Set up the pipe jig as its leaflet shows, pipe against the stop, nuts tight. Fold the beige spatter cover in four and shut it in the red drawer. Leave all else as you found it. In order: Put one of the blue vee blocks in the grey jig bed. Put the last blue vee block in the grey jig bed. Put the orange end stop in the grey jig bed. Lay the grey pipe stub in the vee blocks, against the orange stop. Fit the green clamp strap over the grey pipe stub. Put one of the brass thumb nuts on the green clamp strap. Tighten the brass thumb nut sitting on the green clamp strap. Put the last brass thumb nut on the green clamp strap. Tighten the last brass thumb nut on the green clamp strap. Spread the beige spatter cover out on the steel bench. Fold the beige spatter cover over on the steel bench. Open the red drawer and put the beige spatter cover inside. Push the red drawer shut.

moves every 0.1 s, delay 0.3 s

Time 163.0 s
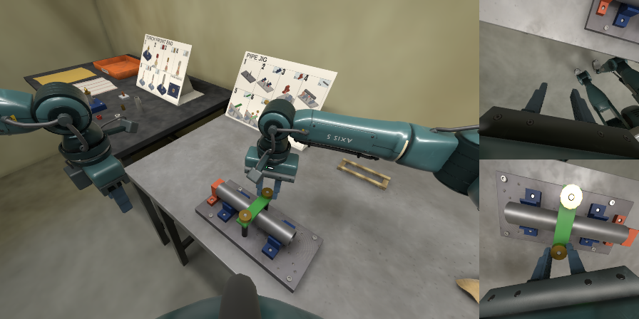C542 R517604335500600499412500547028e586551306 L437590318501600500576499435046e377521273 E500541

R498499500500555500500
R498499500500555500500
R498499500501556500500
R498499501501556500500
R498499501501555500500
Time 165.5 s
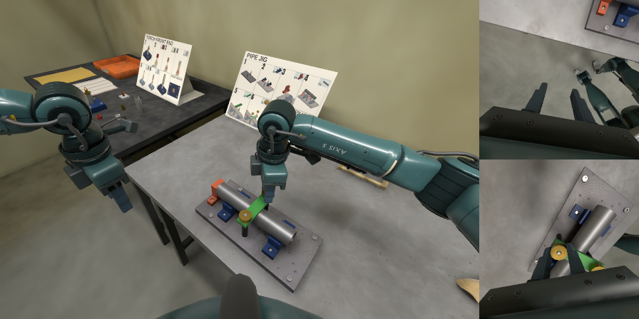C542 R517604335500600499505499400028e584562304 L437590318501600500576499435046e377521273 E500541

hold
hold
R500500500500498500500
R500500500500482500500
R500500500500461500500
R500500500500449500500
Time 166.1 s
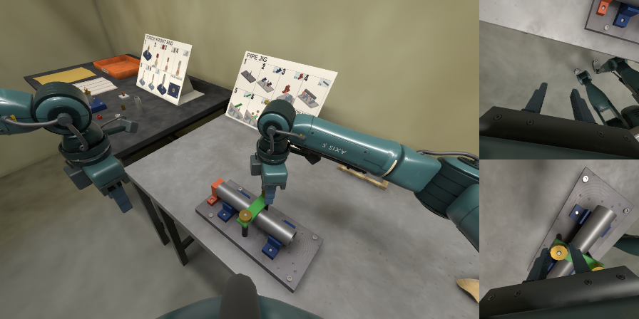C542 R516604335500600499506499400038e584562304 L437590318501600500576499435046e378521273 E500541

R500500500500445500500
R500500500500445500500
R500500500500445500500
R500500500500445500500
R500500500500445500500
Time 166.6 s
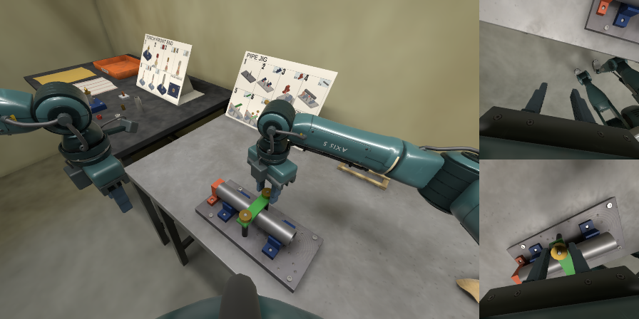C542 R516604335500600499575500434038e584559304 L437590318501600500576499435046e378521273 E500541

R500500500500446501500
R500500500500446500500
R501500500500445500500
R500500500500446500500
R500500500500464500500
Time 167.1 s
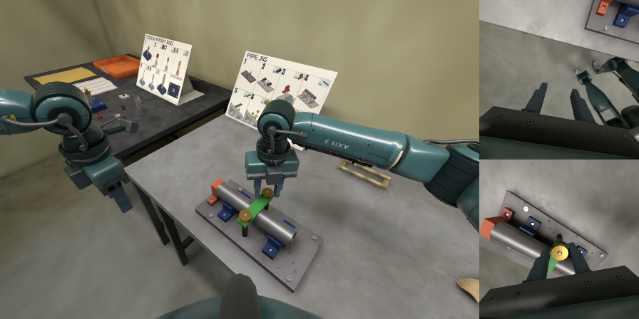C542 R516604335499600499596501528038e585556305 L437590318501600500576499435046e378521273 E500541

R500500500500485500500
hold
R500500500
R500500500500501500462
hold
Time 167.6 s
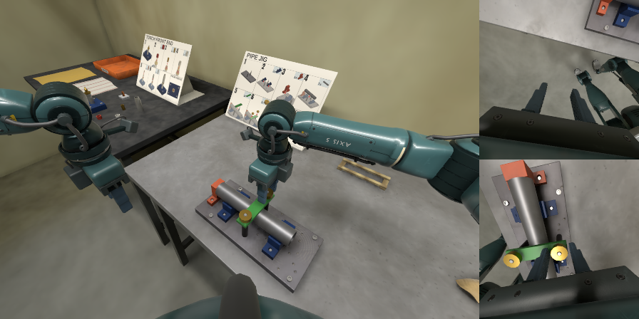C542 R517604335500600500560500580038e585554305 L437590318501600500576499435046e378521273 E500541

hold
hold
hold
R500500500500505500500
R500500500500511500500
